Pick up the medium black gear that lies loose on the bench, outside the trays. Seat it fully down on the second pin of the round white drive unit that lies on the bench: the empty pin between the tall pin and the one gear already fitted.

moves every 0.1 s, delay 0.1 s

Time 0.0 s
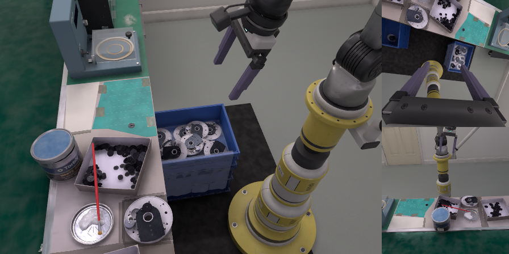C551 R519607371473596512470480593080e596522395

hold
R496503503498504501500
R490509507495510504495
R484515510492517506500
R480517512489523507489
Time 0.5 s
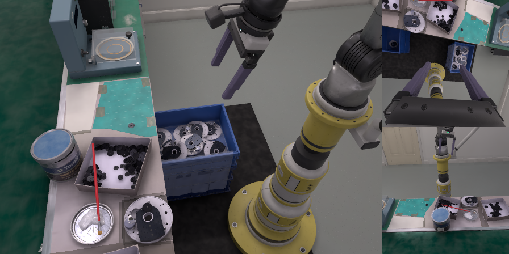C551 R517609372472595511477482596075e596522395

R478520514486528508500
R477521515483531509489
R476521515482532509500
R477521514481532509489
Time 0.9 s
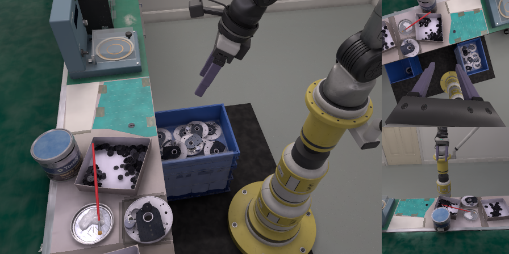C551 R506618379462593503525507597053e591523395

R478521513479532508500
R478520513478532507491
R480519512479529505500
R482517511480526504500
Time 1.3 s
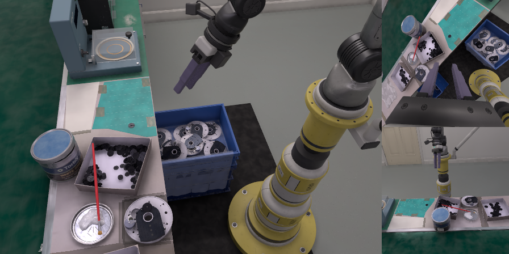C551 R497627384453588495560536571034e583526396

R483515511482524504494e489515505
R485514509483521503500
R487513507483519503500
R487513507483518502500
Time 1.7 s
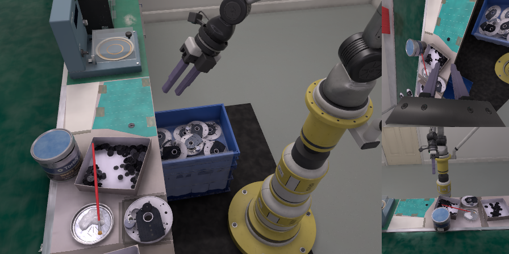C551 R489635389445583489578556528028e577532398

R485516508480521502500
R482519509476524501500
R481521510473526501500
R480523510472526500500
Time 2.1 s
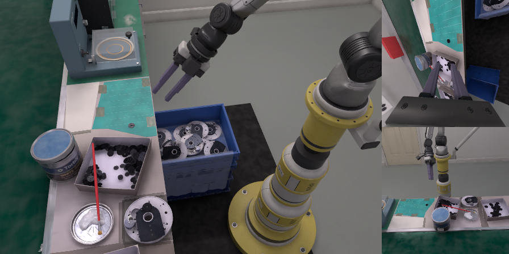C551 R482642393438576482578559481028e577545401

R480524509471525499500
R480525509470524499500e483531509
R479526509469524498500e476527511
R478528508468523497500e469525512
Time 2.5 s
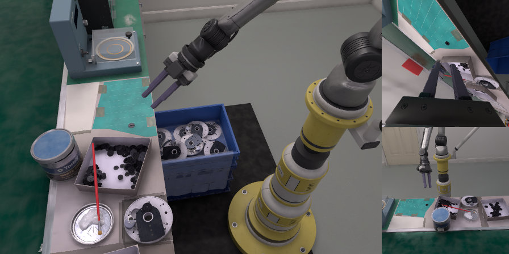C551 R473653398431567474562538431028e571560404

R480529506471520497500e469525512
R482527505476516498500e471524511
R484524503485510499500e476521507
R488522501
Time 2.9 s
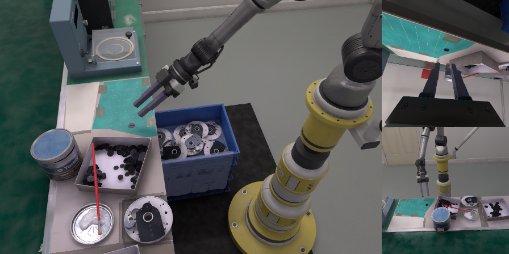C551 R464665400425559469540502408028e557571409

R491516499
R495511498500500500500
R498506499
hold
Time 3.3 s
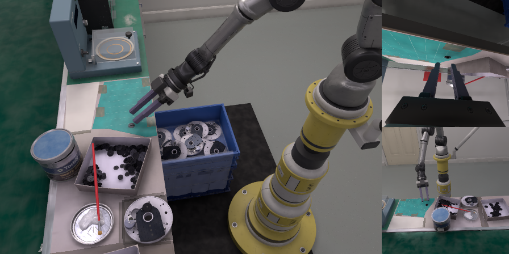C551 R460672400425558468539500408028e552578410

hold
hold
R498501499
R497502497
R496502496
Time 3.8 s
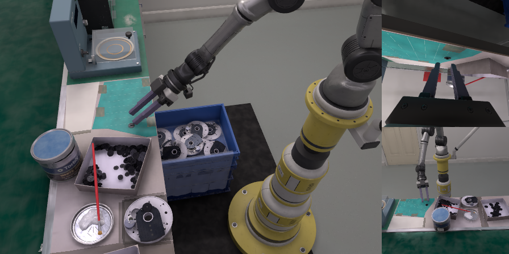C551 R460672400425558469539500408028e552579410

R496502497
R497502497
R497503497
R497504497
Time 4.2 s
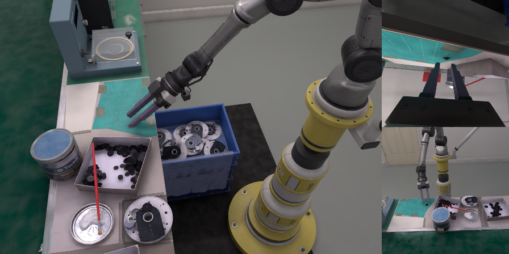C551 R458673398425558468539500408028e550580410

R497504498
R499504499
R500503500
R500504500
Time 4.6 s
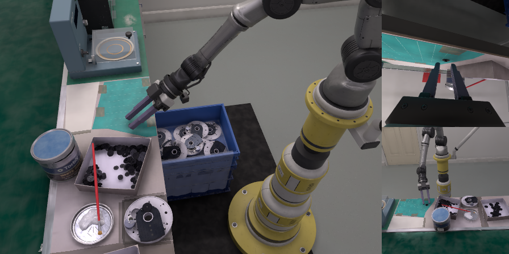C551 R457675397425558469539500408028e549581409

R500504500
R500504500
R500503500
R500503500
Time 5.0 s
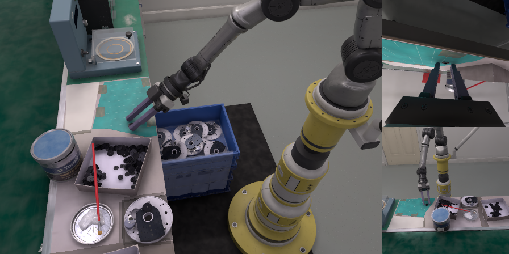C551 R457676397425558468539500408028e549583409

R500504500
hold
R500500500
hold
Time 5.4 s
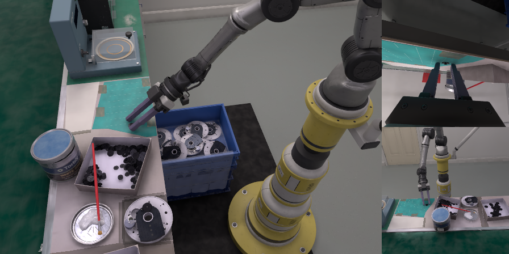C551 R457676397425558468539500408028e549583409

hold
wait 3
R500500500500500500496
hold
R500500500500500500496
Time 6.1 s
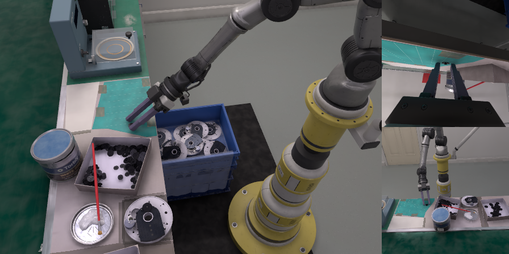C551 R457676397425558469539500408024e549583409

hold
R500500500500500500496
hold
R500500500500500500496
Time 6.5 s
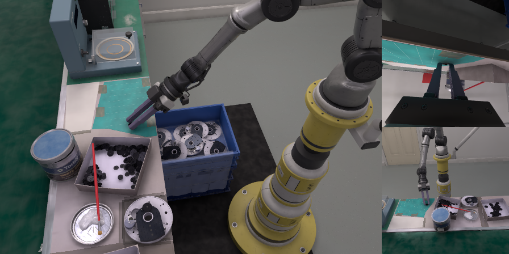C551 R457676397425558469539500408018e549583409

hold
R500500500500500500496
R500500500500500500505
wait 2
R500497500
R500493500498501499500
R500490500491507496500
R499489500483514492500
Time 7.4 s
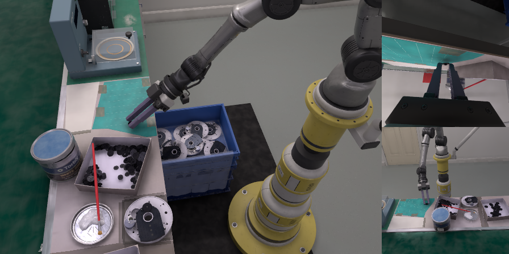C551 R457674397425558468537497407018e549582409

R500490500474521488500
R500490500466526485500
R500492499463529483500
R500494500462530483500
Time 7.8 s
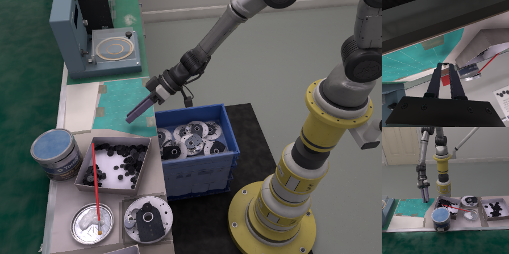C551 R457670398426559469499453412018e547575409

R500496500462531483500
R500498500463530483500
R499498499464530484500
R500500500464530484500
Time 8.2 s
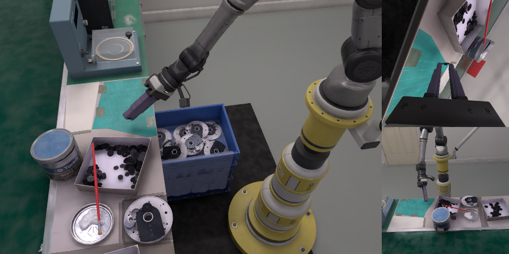C551 R457668397427560469451421462018e544570410

R500501500464530483500
R500502500464531483500
R500504500463532484500
R500505500463532484500
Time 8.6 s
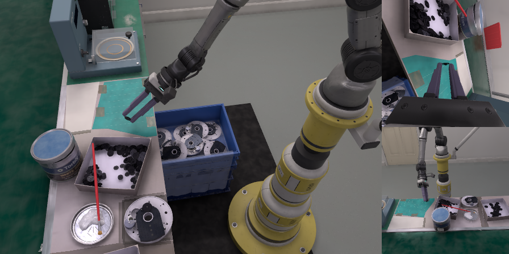C551 R457669397427562470431435533018e540568410

R499507500463531483500
R500509500465530484500
R500510500472526487500
R500510500479519491500
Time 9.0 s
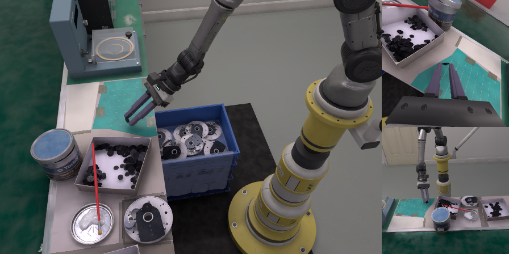C551 R457672397428563470450484585018e536568411

R501509500488510495500
R500506500
R499505500
hold
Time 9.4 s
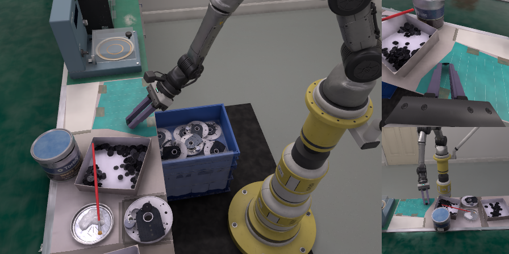C551 R457675397428563470461500592018e534571411

R500501500
R500500500500500500510
R500500500500501499503
hold
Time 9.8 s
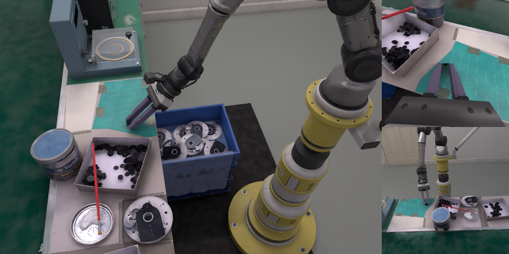C551 R457676397428563470461500592027e533571411

R500500500500500500500
hold
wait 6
R499500501
R498500501
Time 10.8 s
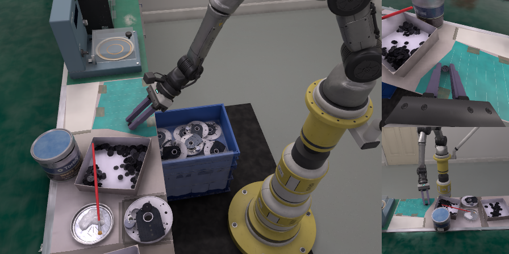C551 R457676397429563470461500592021e533571411

hold
hold
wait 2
R500500499
hold
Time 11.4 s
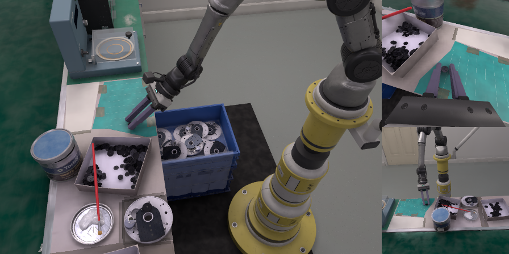C551 R457676398429563470461500592021e533571411

hold
hold
R500500500500500500497
hold
R500500500500500500497
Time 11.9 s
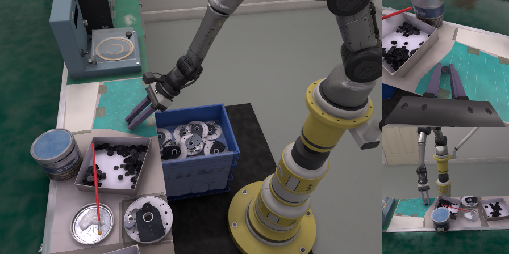C551 R457676397429563470461500592018e533571411

hold
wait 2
R501493500500500500491
R501485500500500500491
R500476497500500500491
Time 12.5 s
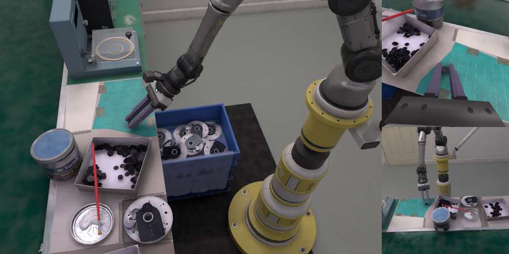C551 R457674397428563470461500592018e534570411

R501470492500499500500
R504468480499495502500
R508471468499491503500
R509478460499489503500
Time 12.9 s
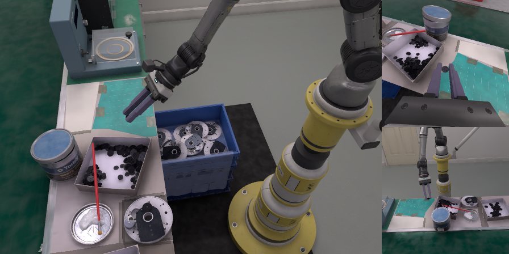C551 R458661391429562466457500590018e539561408

R510485455498488502500
R511492453498489501500
R511496453499489500500
R511498453500490500500
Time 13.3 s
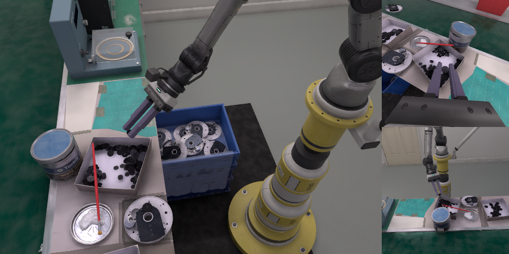C551 R463656371434559454443500582018e542556401

R510500454501491499500
R510503454501492498500
R510506454501492498500
R511510455501493499500
